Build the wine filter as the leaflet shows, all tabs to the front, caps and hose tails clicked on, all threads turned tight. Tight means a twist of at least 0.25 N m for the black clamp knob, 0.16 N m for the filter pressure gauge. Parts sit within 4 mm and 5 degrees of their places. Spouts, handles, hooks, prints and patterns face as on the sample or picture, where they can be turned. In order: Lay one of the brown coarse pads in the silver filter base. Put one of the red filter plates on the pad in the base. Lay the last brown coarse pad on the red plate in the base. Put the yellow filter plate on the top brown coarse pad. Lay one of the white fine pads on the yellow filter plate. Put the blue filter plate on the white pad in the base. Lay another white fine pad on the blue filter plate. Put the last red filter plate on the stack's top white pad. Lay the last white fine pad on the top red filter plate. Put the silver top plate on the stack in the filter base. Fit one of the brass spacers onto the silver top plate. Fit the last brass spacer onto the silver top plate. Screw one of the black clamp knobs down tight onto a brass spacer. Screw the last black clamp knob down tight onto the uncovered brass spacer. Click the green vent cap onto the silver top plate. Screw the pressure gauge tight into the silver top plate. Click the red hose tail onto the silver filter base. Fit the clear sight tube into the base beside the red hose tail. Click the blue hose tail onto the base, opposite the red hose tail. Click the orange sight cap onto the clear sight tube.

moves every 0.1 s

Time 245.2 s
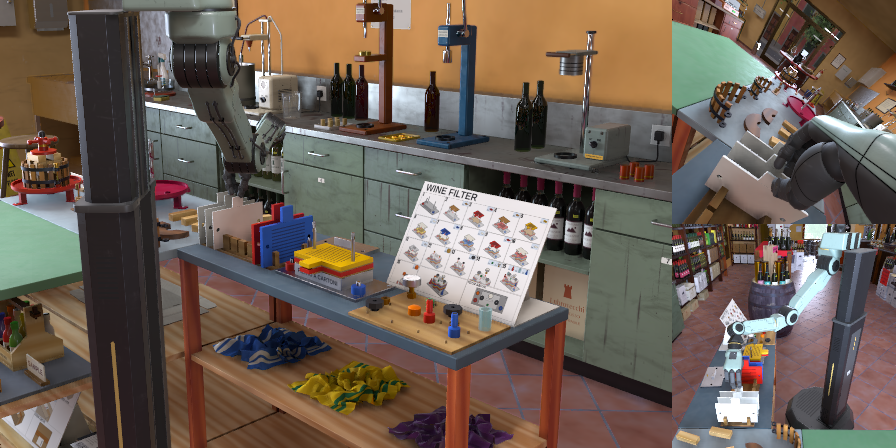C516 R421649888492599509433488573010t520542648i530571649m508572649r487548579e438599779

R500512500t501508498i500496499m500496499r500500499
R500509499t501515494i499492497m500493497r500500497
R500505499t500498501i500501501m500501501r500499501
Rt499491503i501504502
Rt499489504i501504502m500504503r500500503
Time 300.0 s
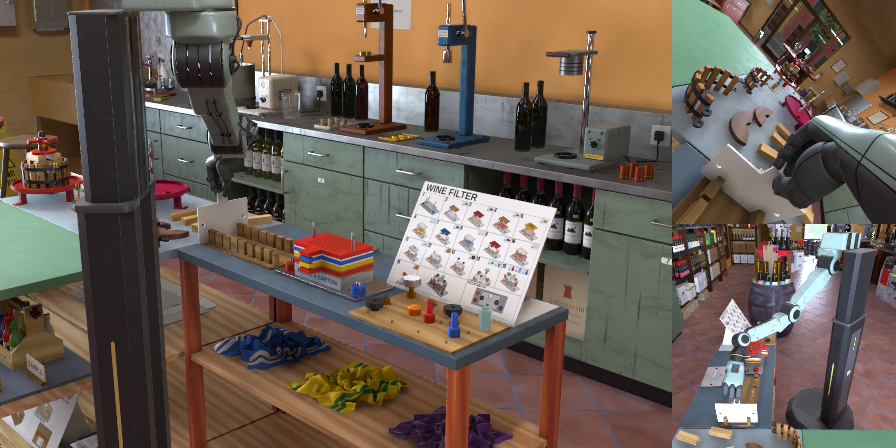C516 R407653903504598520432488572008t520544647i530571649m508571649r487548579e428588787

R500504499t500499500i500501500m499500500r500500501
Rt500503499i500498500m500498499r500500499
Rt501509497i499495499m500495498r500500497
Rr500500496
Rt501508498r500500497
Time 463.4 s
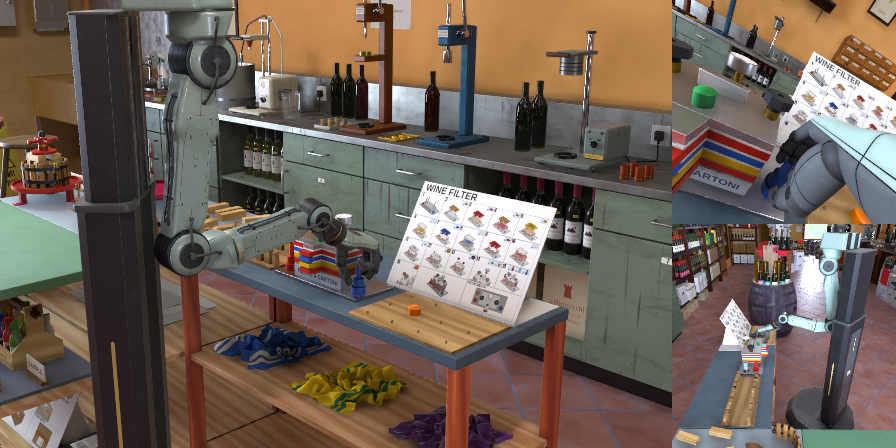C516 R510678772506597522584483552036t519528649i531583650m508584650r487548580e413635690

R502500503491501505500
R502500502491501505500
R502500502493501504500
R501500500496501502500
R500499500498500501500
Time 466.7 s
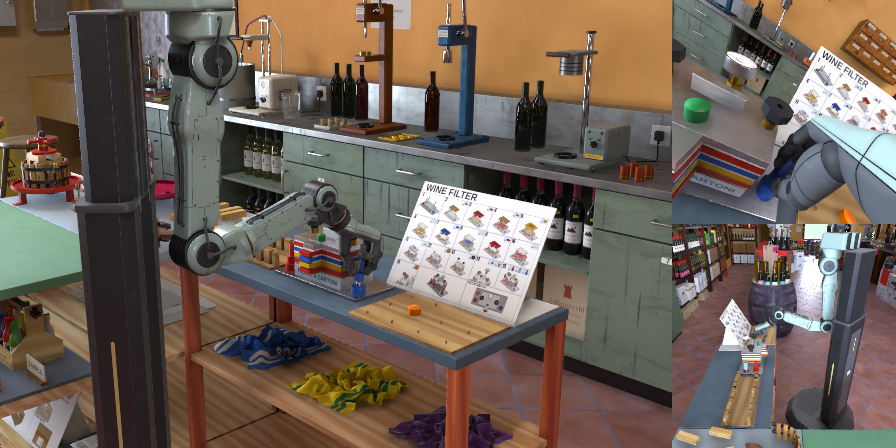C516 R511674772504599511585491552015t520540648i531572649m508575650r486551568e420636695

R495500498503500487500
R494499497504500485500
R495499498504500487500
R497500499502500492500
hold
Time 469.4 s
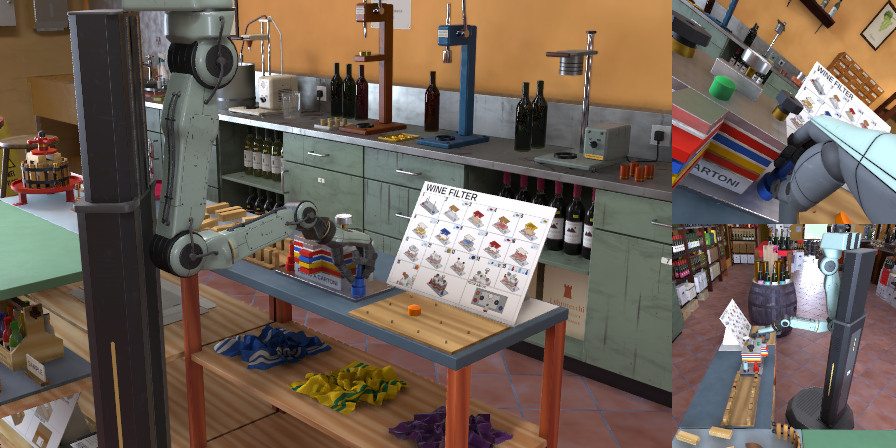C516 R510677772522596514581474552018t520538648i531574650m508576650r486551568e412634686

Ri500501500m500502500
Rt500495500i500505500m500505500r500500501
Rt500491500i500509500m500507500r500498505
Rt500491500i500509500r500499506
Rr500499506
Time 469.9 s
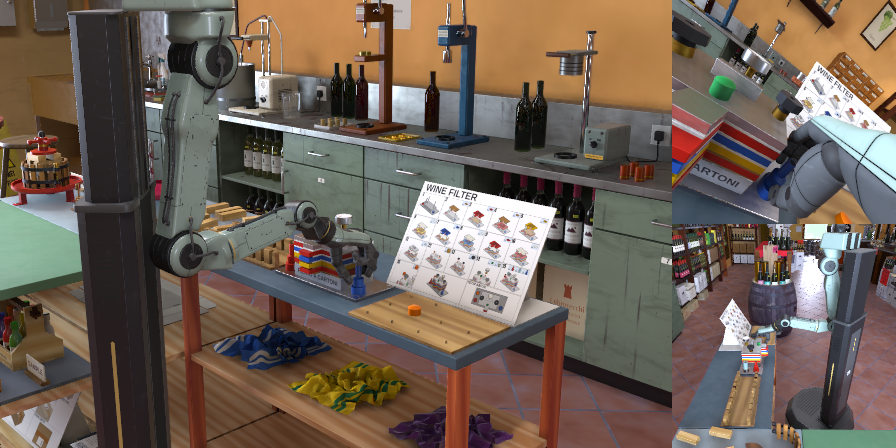C516 R510677772522596514581474552036t519529648i531583650m508584650r487550573e412634686

Rr500499506
Rr500499505
R501501500499500501500r500499504
R502501501498500504500
R503502502495500508500
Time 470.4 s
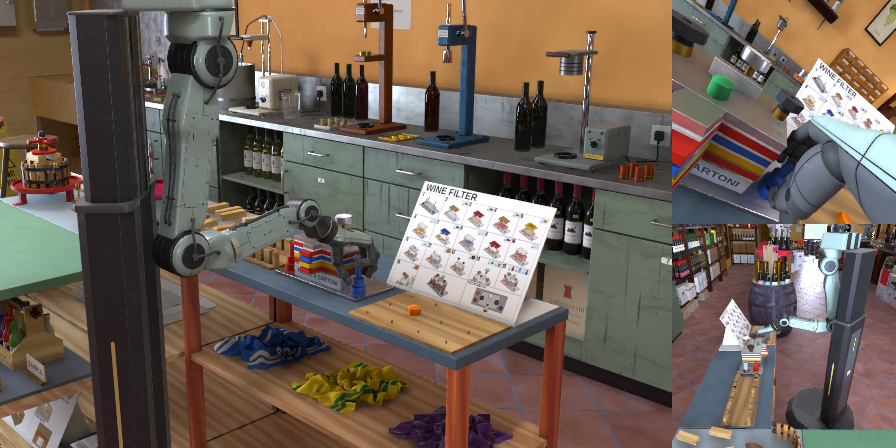C516 R510678772518598512582478552038t519528648i531585650m508584650r487548579e413634687

R504503502493500512500
R504503502493500512500
R503502502494500510500
R501501501496500506500
hold
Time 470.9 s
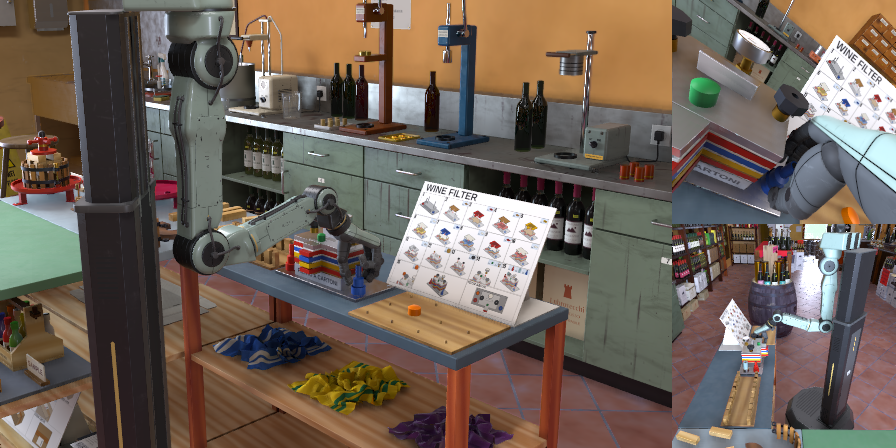C516 R511679772501600502585498553038t519528648i531585650m508584650r487548579e422636696

R500500500
hold
hold
Rt500502500i500498500m500495499
R500500499t500504500i500496500m500494499
R500499499m500494500
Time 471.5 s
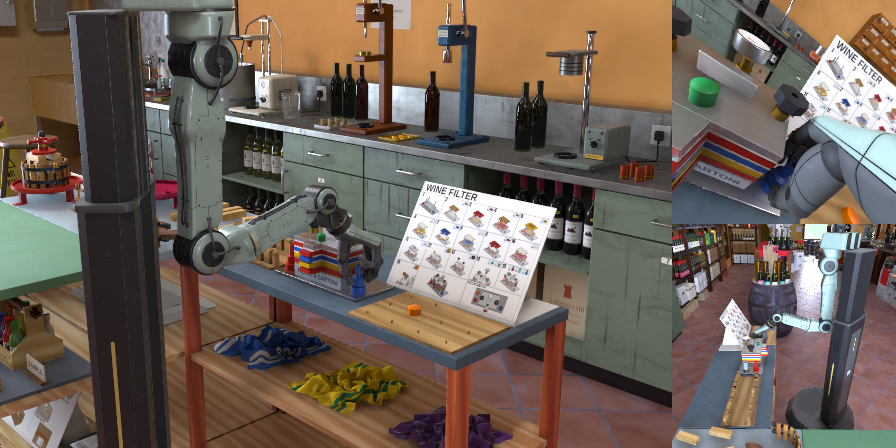C516 R511679772501600502585498553033t519530648i531583650m508580650r487548579e422636696

Rt500503500i500496500m500495500
Rt500503500i500496500m500495500
Ri500496500m500495500
Rt500503500i500496500m500499500
Rt500503500i500496500m500501500
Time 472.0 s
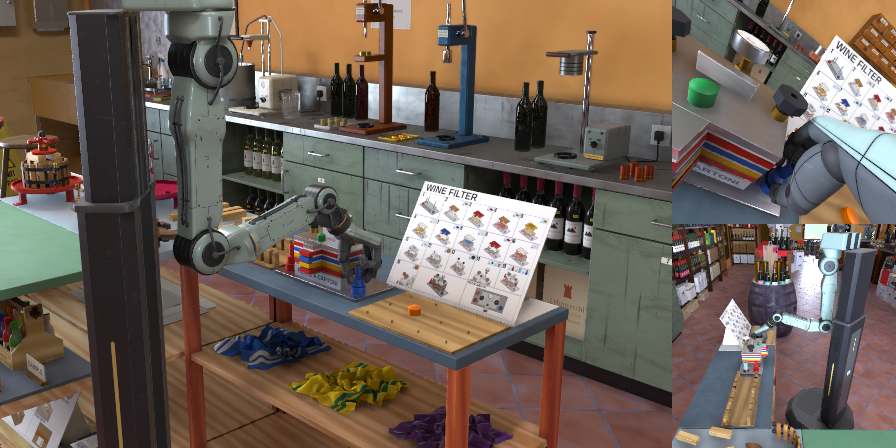C516 R511679772501600502585498553023t520534648i531576650m508575650r487548579e422636696

Rt500499500i500496500
Rt500506499i499497499m500495498
Rt502521494i498491497m499488496r500500497
Rt503530490i498487495m499485494r500500496
R500501500
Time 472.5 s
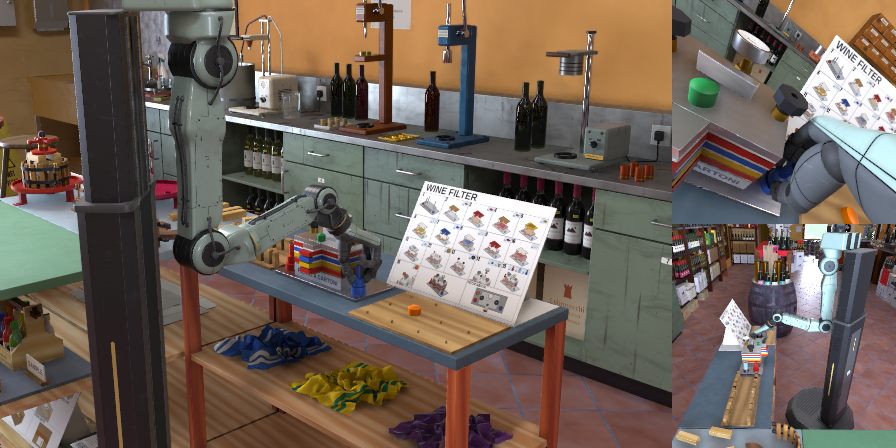C516 R511679772501600502585498553019t520536648i531575650m508573650r487548577e422636696

R500503500t503529490i498485495m499485494r500500497
R500505500t503529489r500500497
R500508500t504533487i497484495m499483493r500500497
R500510500t504537484i496482493m500482491r500501497
R500513499499500501500t505539483i496481493m500481491r500501497
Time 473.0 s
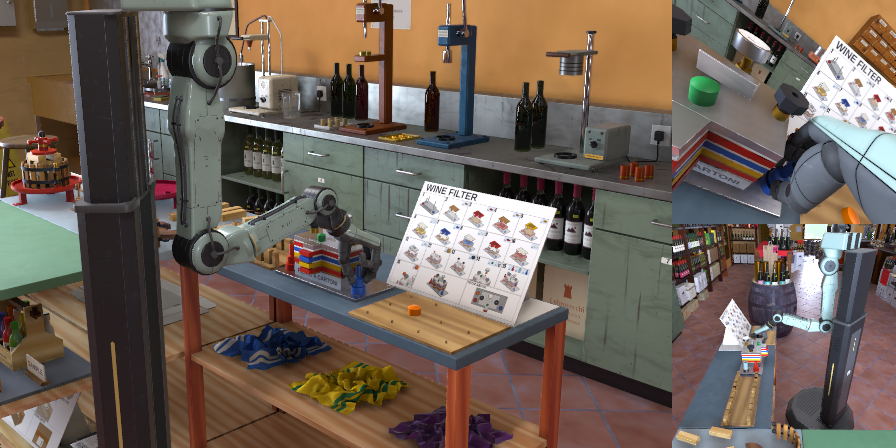C516 R511679772502600503585497553017t520537648i531574649m508572649r487549572e422636696

R500515500r500501497
R500516500r500501497
R500517500m498481491
hold
Rr500502499
hold
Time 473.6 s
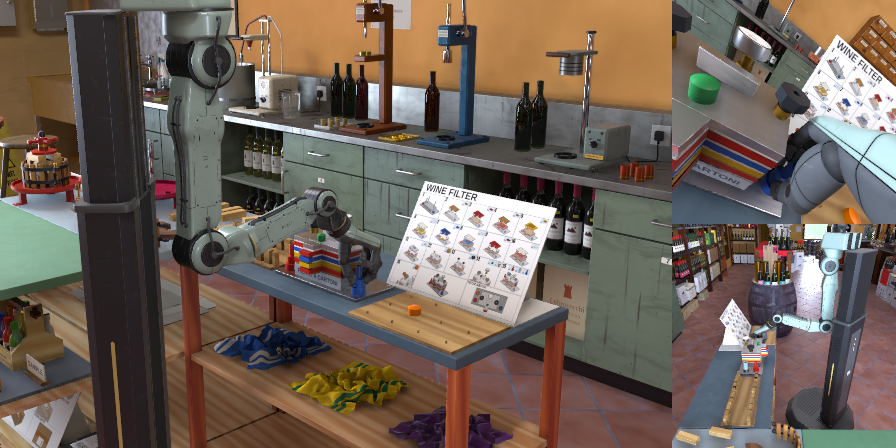C516 R511680772502600503584497553017t519536648i530573649m507571648r487550568e422636696

hold
R499511499
R499506499
R499502499
R499499499
R499499499
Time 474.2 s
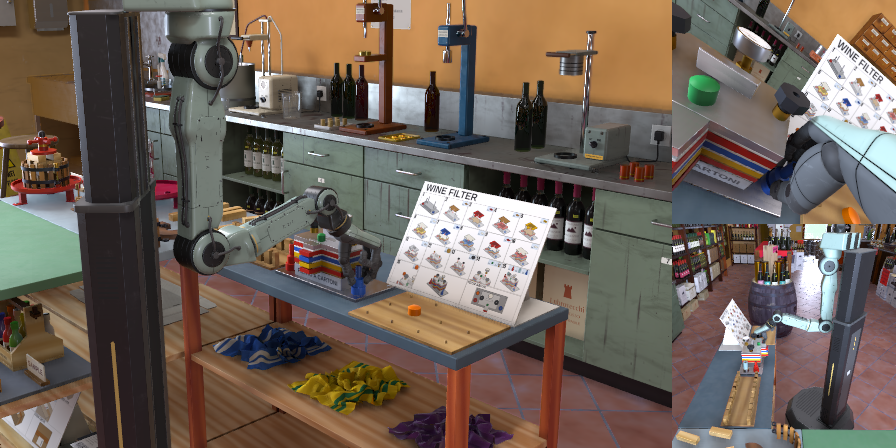C516 R511680772501600502584498554017t520536648i530573649m507572649r487552567e422636696

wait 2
Rt502521493i499490497m500490496
Rt500499500i500499500m500499500
Ri500501500m500501500
hold
Rt500500499i499501500m500501500
Rt500499500
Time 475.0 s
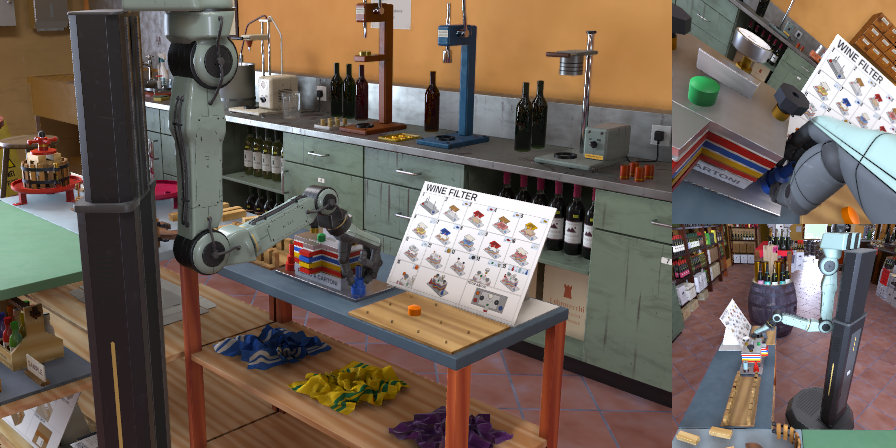C516 R511679772501600502585498553022t520534648i531576650m507574649r487552567e422636696

Rt500495500i499504500m500504500r500500501
Rt500493500i500509499m501510499r500498505
Rt500491500i500514499m501515499r500499506
Rt500494500i501509500m501510500r500499506
Ri500503501m501504501r500499506
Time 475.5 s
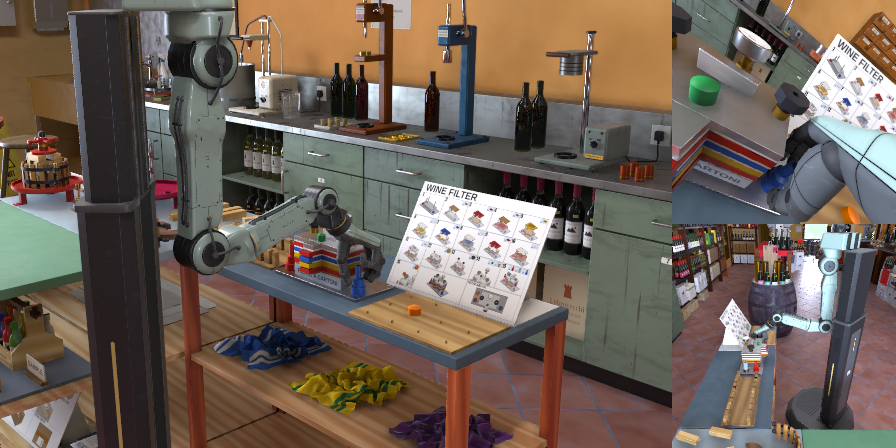C516 R511679772501600502585498553045t519525648i531589649m508588649r487551574e422636696

Ri500499501r500498505
R500497500r500498504
R500491500
R501484500
R501478500r500500501
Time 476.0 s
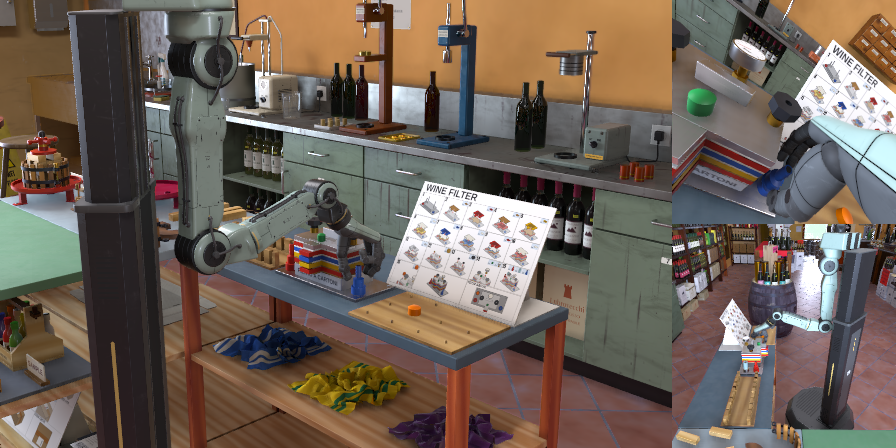C516 R511676772501600502585498553045t519524648i530588650m508588650r487548579e423636697

R501475499
R501474499500499500500
R508481492499496499500
R519494480497492498500
R528504469496488497500
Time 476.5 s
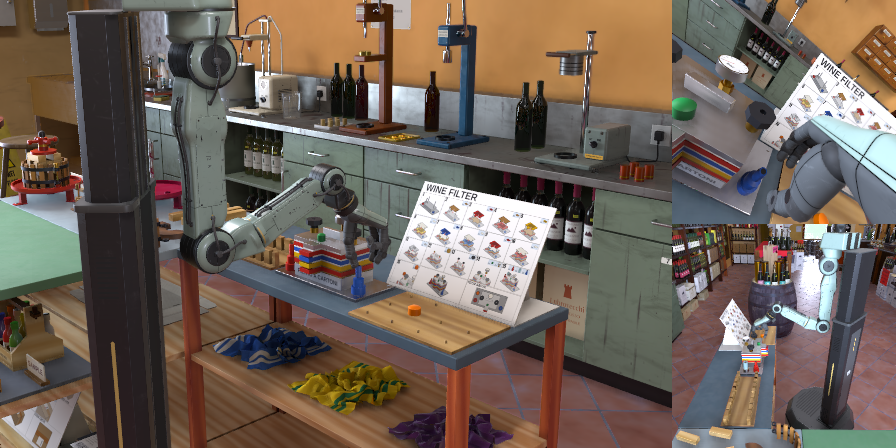C516 R516666766503600499579498561045t519524648i530588650m508588650r487548580e425636699

R534508464496486495500
R536508462496485495500
R536508461495484495500
R534508462495485495500
R532508465495486495500
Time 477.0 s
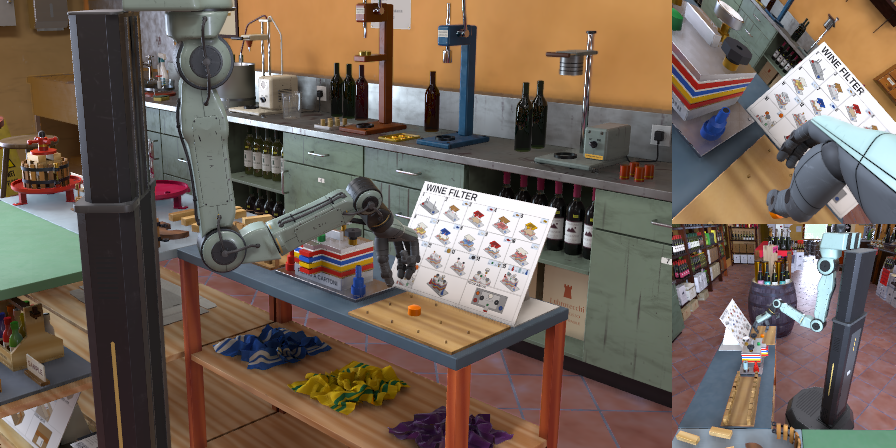C516 R536670744513599494559497581045t519524648i530588650m508588650r487548580e433636702

R527509471496488496500
R520513478497491497500
R512515486497495498500
R505514494
R501510499
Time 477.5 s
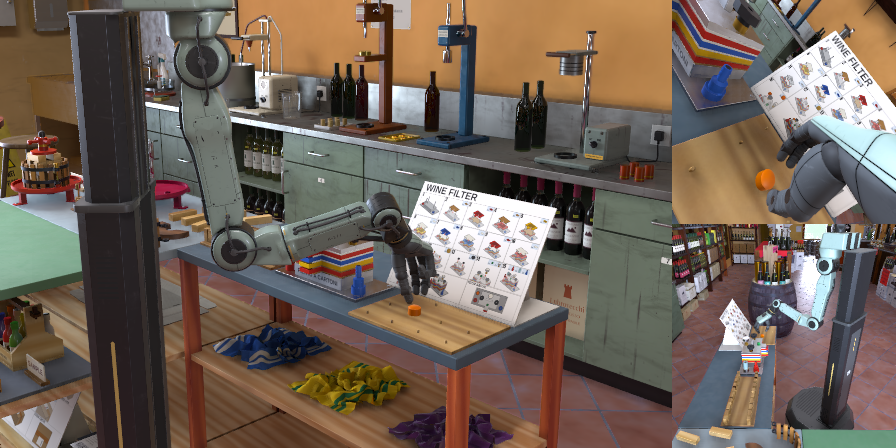C516 R544677736517598491549499587045t519524648i530588650m508588650r487548580e440636702

R500505500500500499500
hold
hold
hold
hold
R499504501
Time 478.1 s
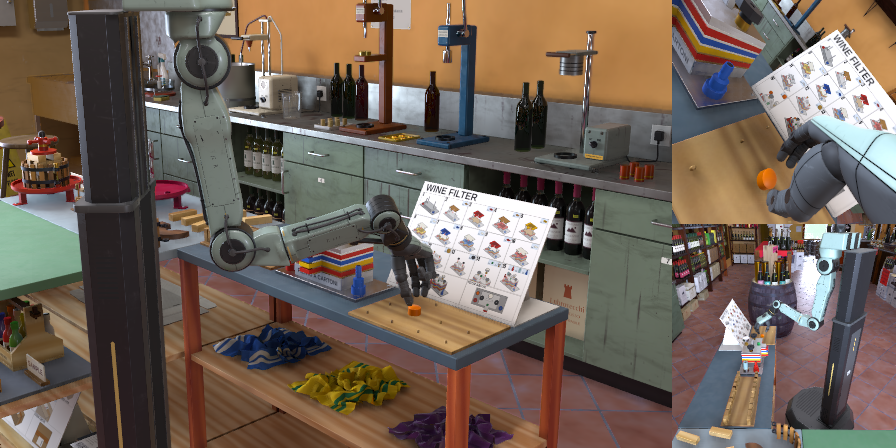C516 R544678736518598492549499587045t519524648i530588650m508588650r487548580e439636702

R499509501
R500514501
R500516500
R500513500
R500508500
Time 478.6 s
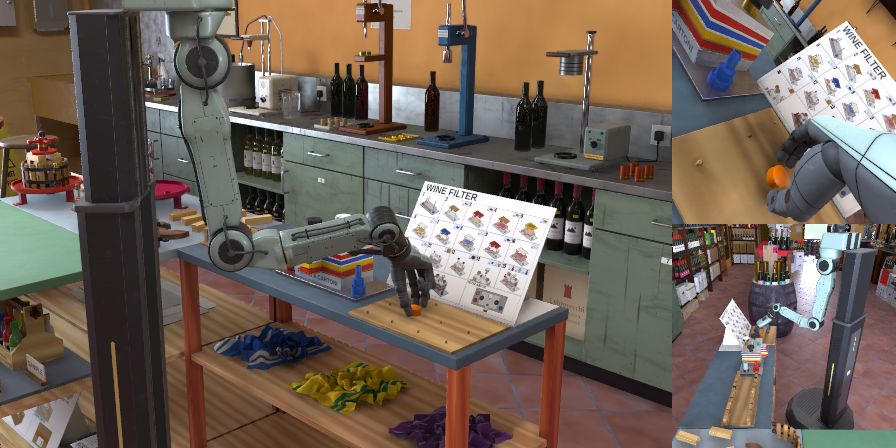C516 R544685736518598491549499587045t519524648i530588650m508588650r487548580e438636702

hold
R500501500
R500500500
hold
Rt500501500i500497499m500499500
Rt500504500i500494499m500495500
Ri500495500
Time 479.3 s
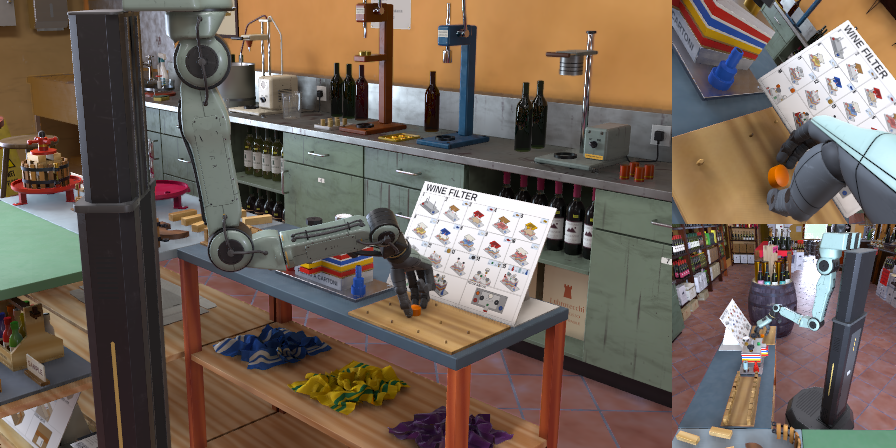C516 R544686736518598492549499587042t520525648i530585649m508586650r487548580e438636702

Rt500504500i500497500m500495500
Rt500503500i500497500m500495500
Rt500503500i500496500m500495500
Rt500503500m500495500
Rt500503500i500496500m500495500
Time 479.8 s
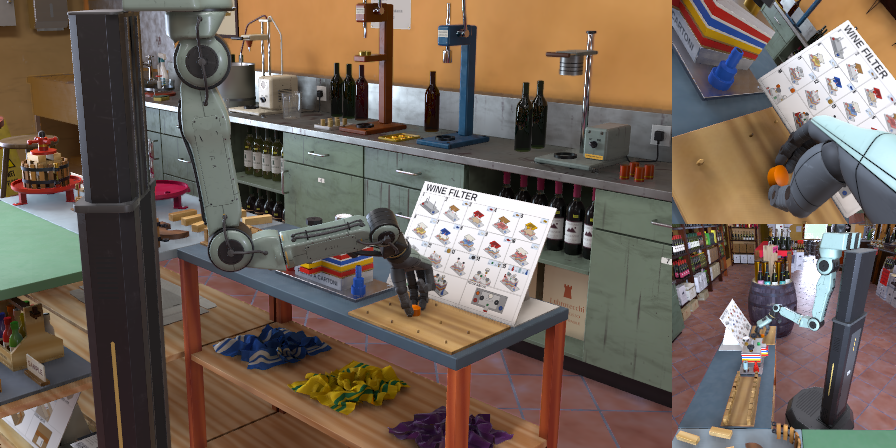C516 R544686736518598492549499587029t520531648i530579650m508578650r487548580e438636702

Rt500503500i500496500m500495500
Rt500499500i500496500m499500500
Rt500503500i500499500m500498499
Rt501513497i499495498m500494497r500500497
Rt502522494i499492497m500489496r500500496
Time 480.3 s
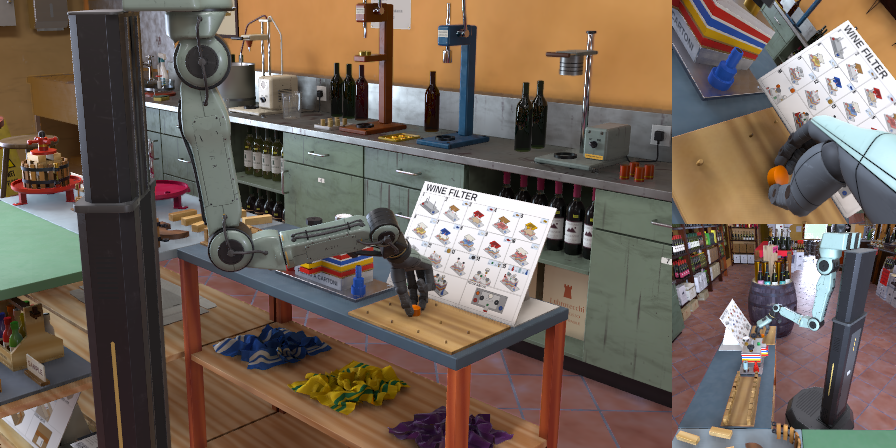C516 R544686736518598492549499587025t520532648i530576650m508576649r487548578e438636702

Rt501517496i499493498m499491497
R500499500t501517496i499492498m499491497r500500496
R500494500
R499486501r500500497
R495475506499500501500r500501497
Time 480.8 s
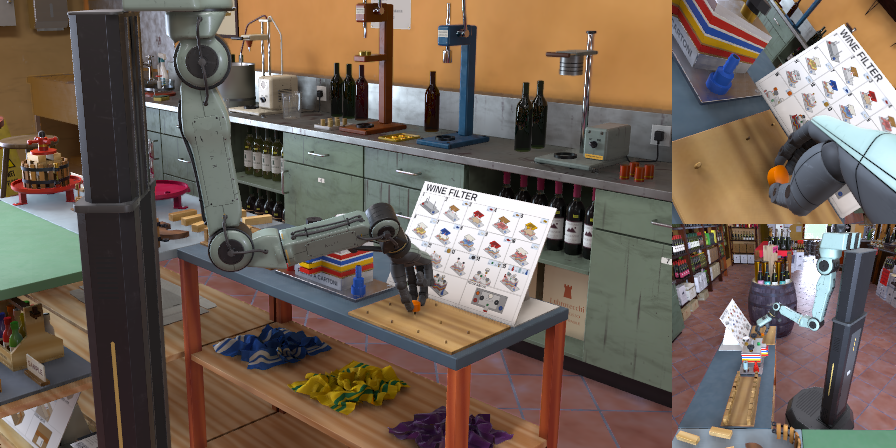C516 R543681736518598491549499587024t520533648i530576650m508575650r487548573e438636702

R489466512498500502500
R483460518497499503500t501518495r500501497
R477459524497499503500t501520494i499490497m500489496r500501497
R473460530497499503500t501523493i499489496m500488495
R470463534497499504500t502524493r500501498
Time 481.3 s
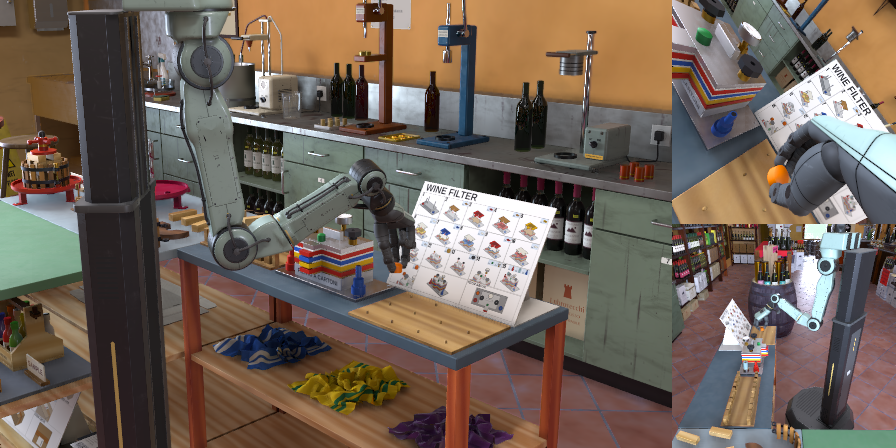C516 R531660749514598486547506588023t519533648i531575649m508575650r487550568e438636703

R469467538497499504500r500502499
R468472541497499504500
R467476543498498503500
R468478545499498502500
R468479546
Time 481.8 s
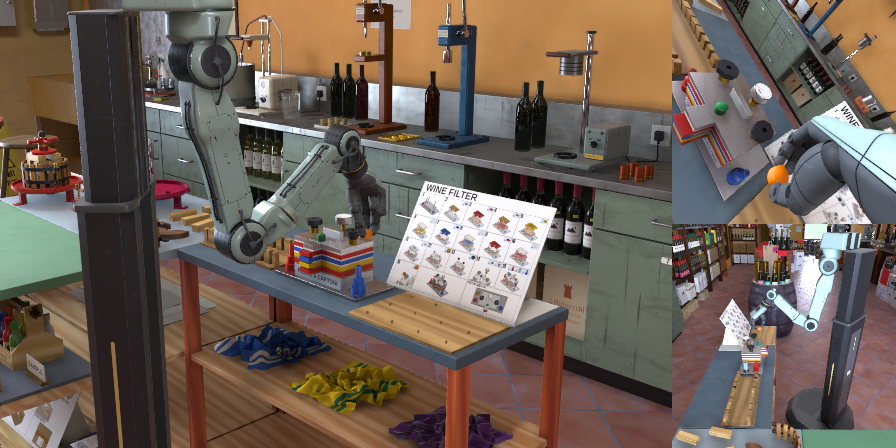C516 R514645772510598482545512589023t520533648i531575649m508575650r487552568e442635711

R470479547500499501500
R471480547
R471480547500499501500
R471481548
R472482549501499500500
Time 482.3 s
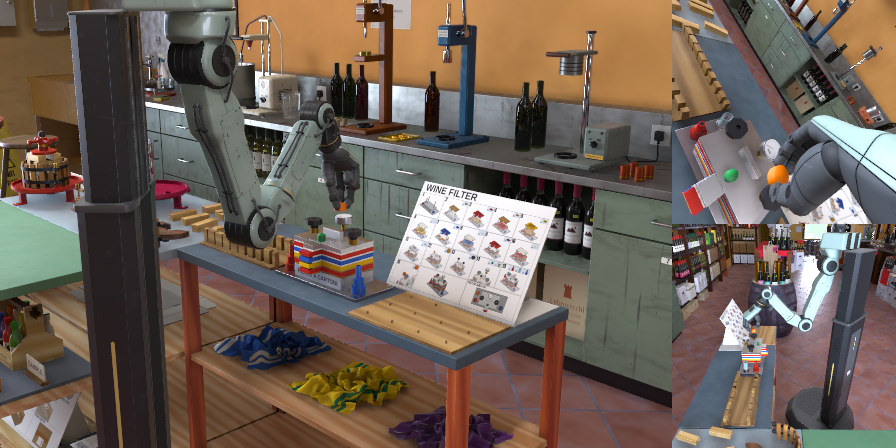C516 R498634799510598482544512589023t520533648i531575649m508575650r487552568e447631726

R471486549
R471491549502499499500
R471502548503498498500
R472514545504498498500
R476528537505499497500
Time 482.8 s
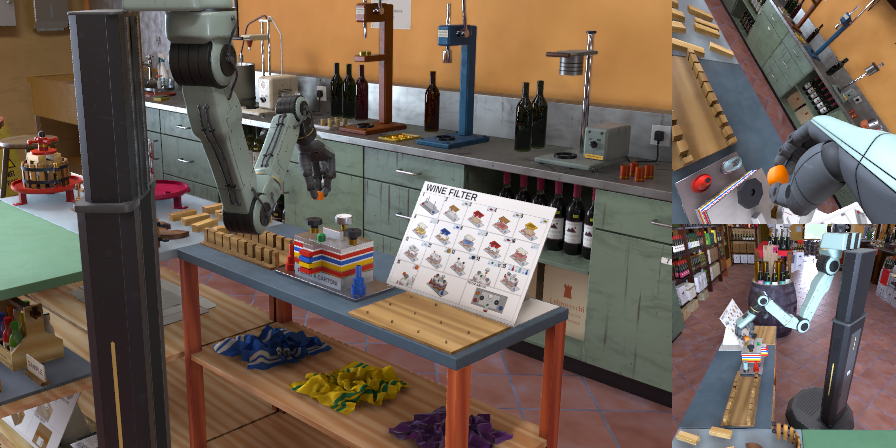C516 R483635825513598485542508590023t520533648i531575649m508575650r487552568e443627740

R481538528505499497500
R487542517505499498500
R492540508505499498500
R495537504504499498500
R497535502503499498500
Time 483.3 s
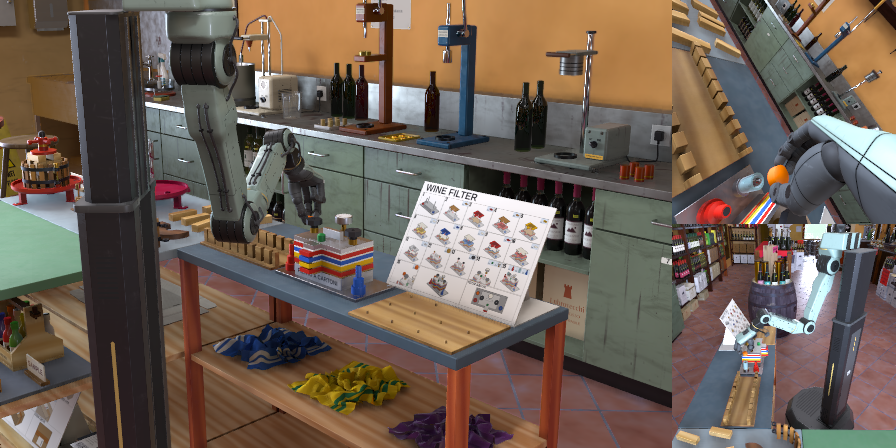C516 R477656833518598491541500591023t520533648i531575649m508575650r487552568e437631733

R498528500
R500518499
R501509499501500500500
Rt504524493i498489497
hold
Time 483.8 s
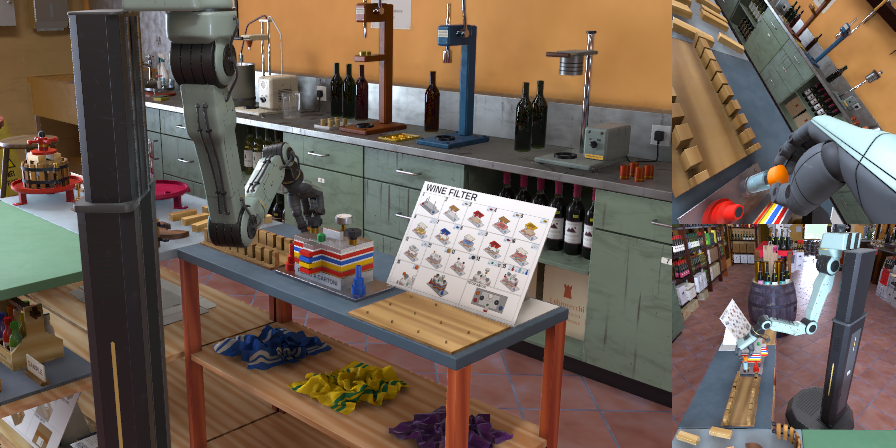C516 R477663833519598493541499591023t520533648i531576649m508575650r487552568e436632729

hold
hold
R500502500
R501505500
R501506500
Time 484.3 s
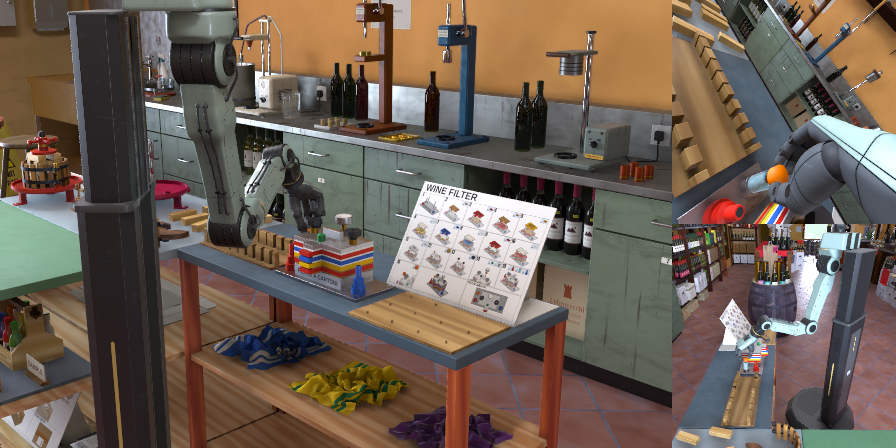C516 R477665833519598493541499591023t521534648i531576650m508575650r487552568e436632729

R500506500
R500504500
R500503500
hold
hold
Rt501524492
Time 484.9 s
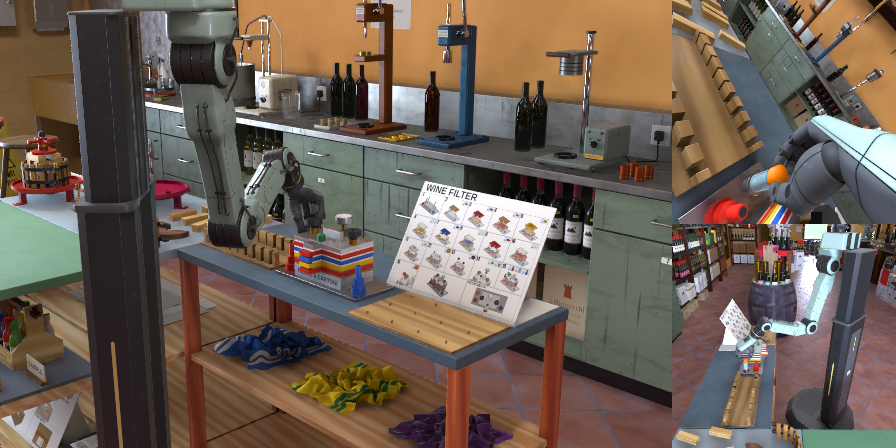C516 R477666834519598493541499591023t521534648i531576650m508575650r487552568e435632728

hold
hold
Rt503535487i497482494m499482492
R500501500t504541483i496479492m499479490
R500501499501500501500t505543482i496477492m498477490
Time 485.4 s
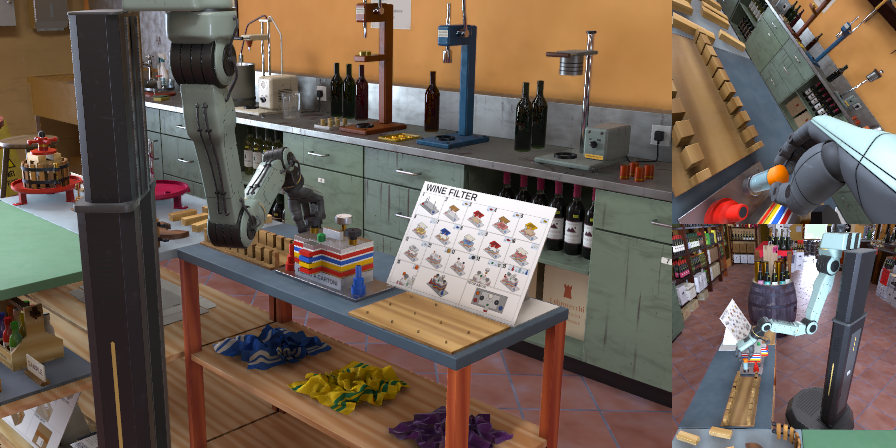C516 R477667834519598493541499591023t520534648i531575650m509575650r487552568e435632728

R500501499t505543481
R500504499
R501507499500500501500
R501509499
R501513499
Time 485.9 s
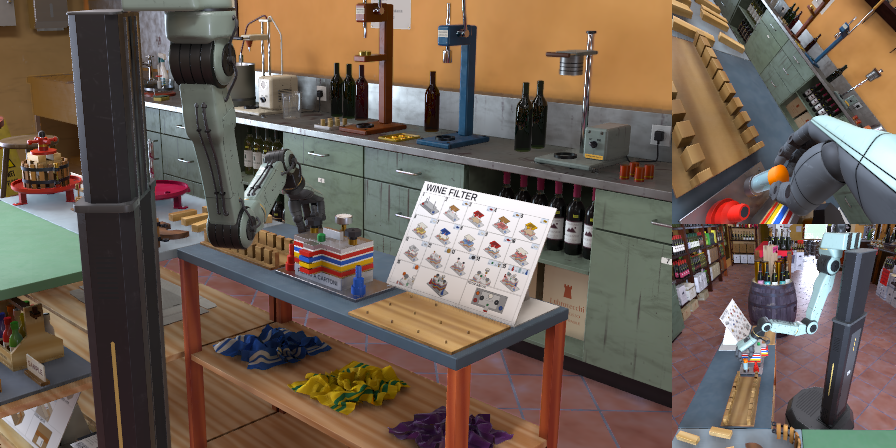C516 R477667833517598495541498591021t520534648i530576650m506573650r487552568e436632727

R501516499
R501518499
hold
R502517499
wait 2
R501514499
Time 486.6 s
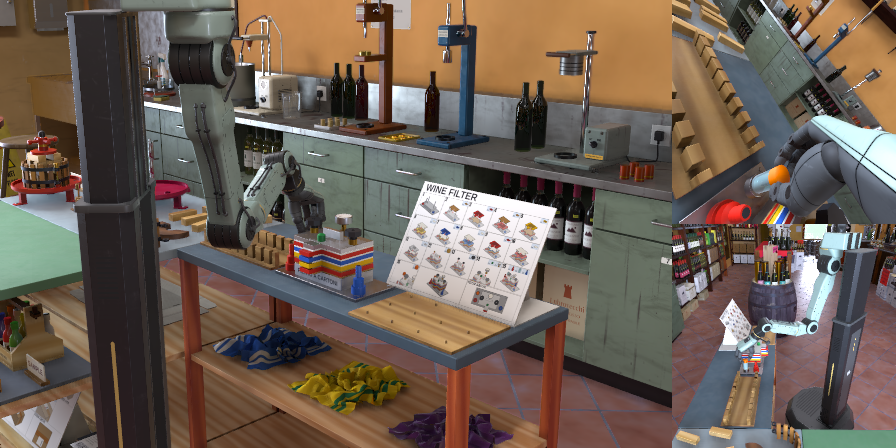C516 R477668834517598496541497591021t520533648i530574650m506572649r487552568e436632727

R501511499
R501507499
R500503499
R500501499
R500499499
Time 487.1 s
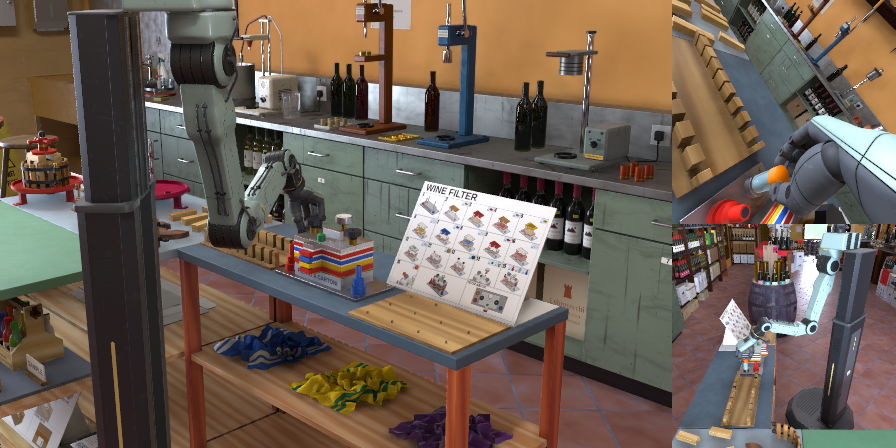C516 R477668834517598494541498591021t520533648i530575650m506572649r487552568e436632727

R500498499
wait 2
Rt502523493i499489496m501489495
Rt499500500i500499500m500499500
Rt500499500i500501500m500501500
hold
Rt500500499i499501500
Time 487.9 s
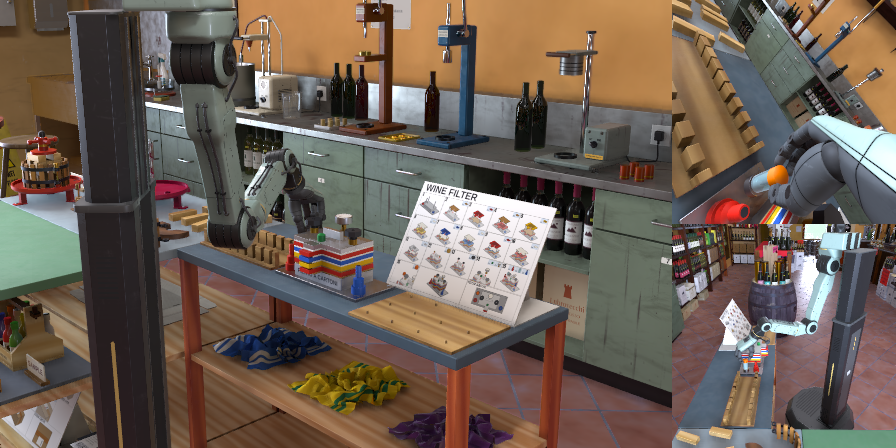C516 R477667833517598494541498591026t520531649i531577650m506575650r487552568e436632727

Rm500500499
Rt500496499i499504499m499504499r500500501
Rt500493500i500508499m501511499r500498505
Rt500491501i500512500m502514500r500499506
Rr500499506
Rt499498500i500504500r500499506
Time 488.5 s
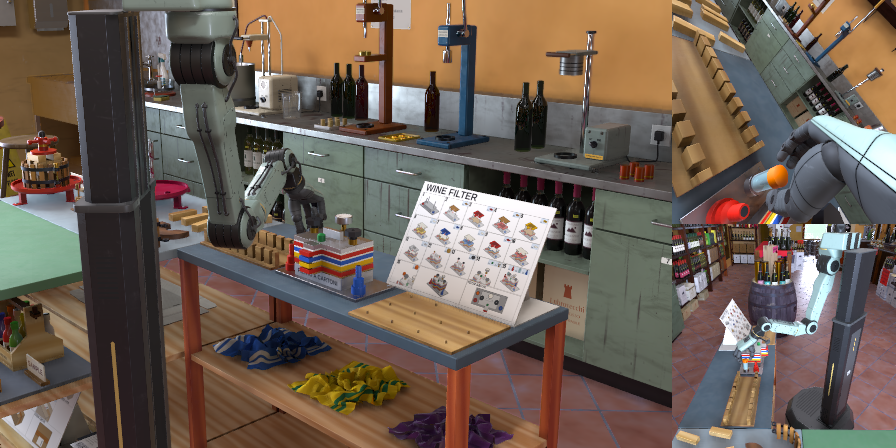C516 R477667833517598494541499591048t520522649i530589650m507589650r487551574e436632728

Rr500498505
R500498500r500498504
R500493500
R498485500
R496477501
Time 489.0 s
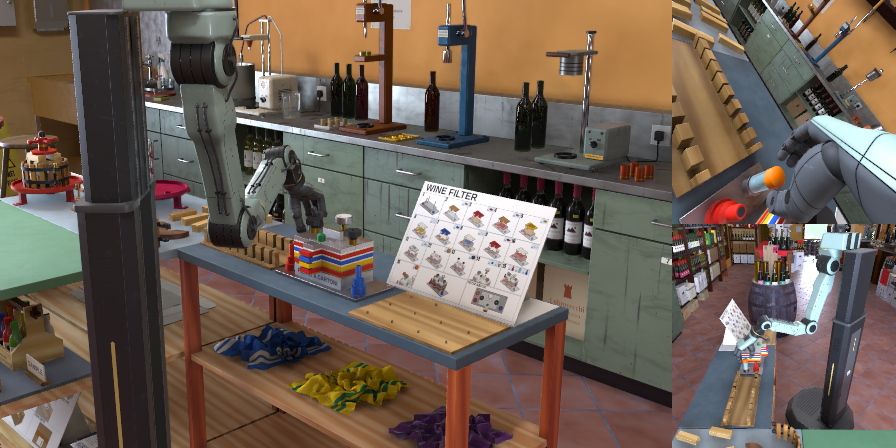C516 R477664833517598494541498591048t519523648i530590650m508590650r487548579e436632728

R490471503
R483469506
R480469507
R479471507
R483476505
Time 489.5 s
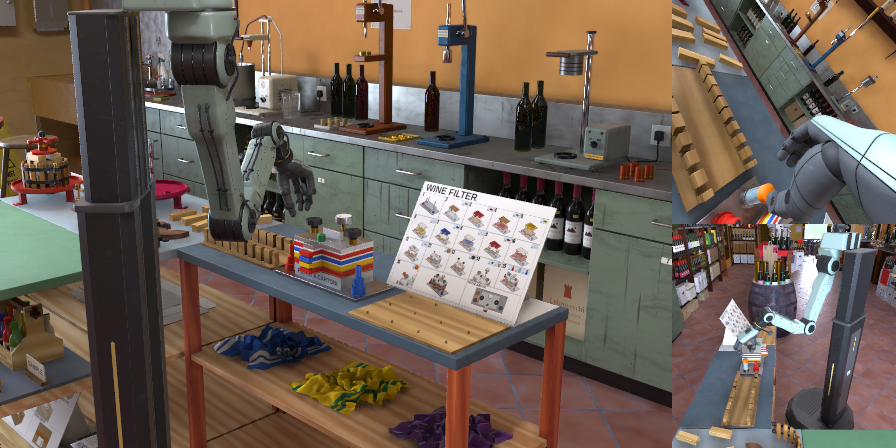C516 R468648836517598494541498591048t519523648i530590650m508590650r487548579e435630735

R489484503
R494491502
R498497501500500500500
hold
hold
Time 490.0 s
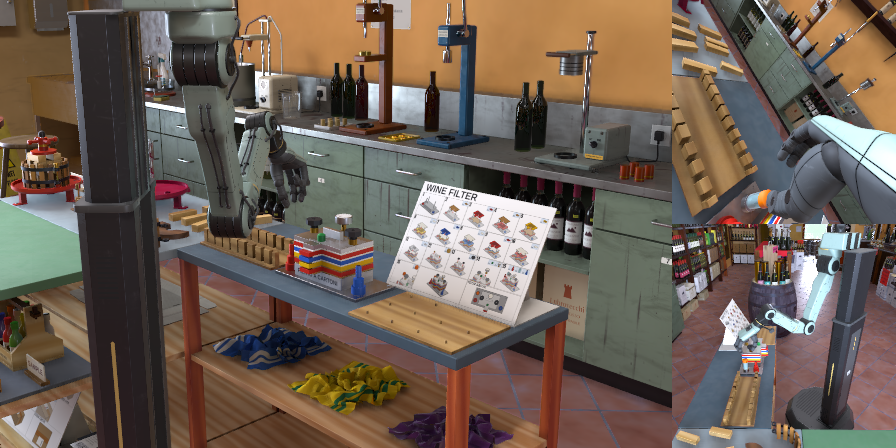C516 R465643837517598494541498591048t519523648i530590650m508590650r487548579e434629738

hold
hold
hold
hold
hold
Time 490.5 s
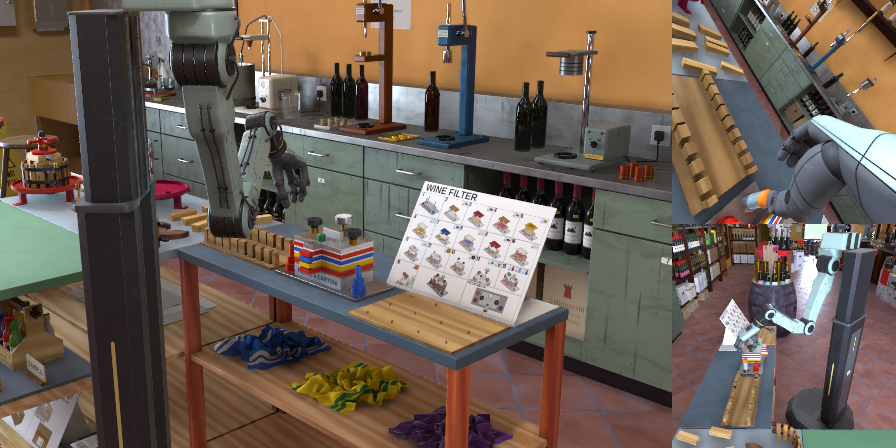C516 R465643837517598494541498591048t519523648i530590650m508590650r487548579e434629738

done
